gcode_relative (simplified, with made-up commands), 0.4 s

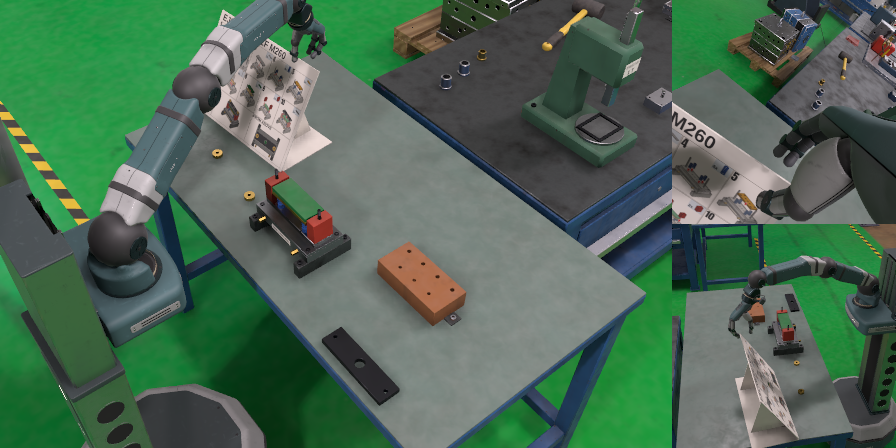R 735 302 299, -18 16 -97, 98 8 -17, 40, tips 15 19 125, 24 74 125, 6 74 125. Base. Camera -210 -1077 1411, 42 55 -72, 79 -61 -1

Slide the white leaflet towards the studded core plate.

G91 G1 X0.0 Y0.5 Z-8.7 A0.0 B0.0 C0.0 S40.4
